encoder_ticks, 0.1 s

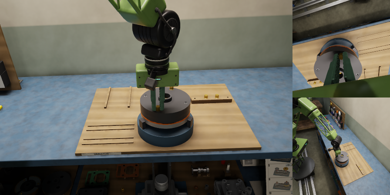R joints 11 28 112 0 40 136, 745 -127 128, 0 0 -100, -56 83 0, 11. Torso joints 577. Base. Camera 218 -441 538, 71 48 -51, 54 -84 -4
2168,2368,3323,2048,2501,3591,11,577,0,0,2048

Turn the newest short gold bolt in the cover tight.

2168,2368,3323,2049,2501,3809,9,577,0,0,2048
